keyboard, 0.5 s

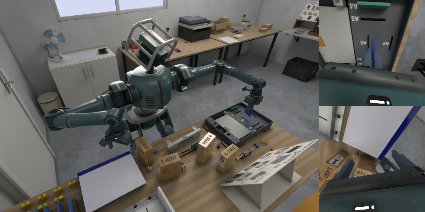R -196 685 552, 0 100 0, -95 0 33, 110. L 619 787 968, -1 100 0, 94 1 33, 5. Base. Camera 1673, -1 61 79, 100 2 0

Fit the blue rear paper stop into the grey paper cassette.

L> d54 f21 w33 q9 j1 x5
